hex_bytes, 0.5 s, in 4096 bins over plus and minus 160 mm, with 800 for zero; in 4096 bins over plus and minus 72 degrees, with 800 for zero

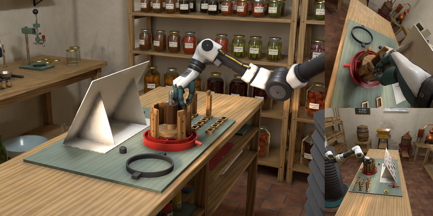R 87 488 1649, -1 100 -1, -83 -1 -56, 5, tips 14 36 124, 23 56 125, 6 56 125, -11 43 56, -22 42 51. Base. Camera 639, 0 29 96, 100 0 0

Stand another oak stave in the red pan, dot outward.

7F37E576B80380C80FDA17FB75981A80C87480F80487981A800800800800800800800800800
